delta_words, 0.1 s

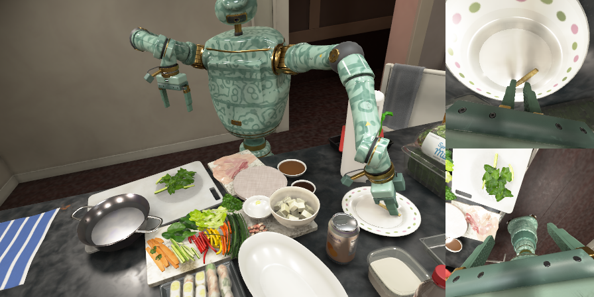R -218 364 951, 0 100 0, -82 0 58, 110. L 408 592 560, 39 92 -8, 46 -12 88, 16. Camera 614, -7 51 85, 99 13 0

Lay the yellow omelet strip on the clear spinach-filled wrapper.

L right 1 tipaway 0 close 3
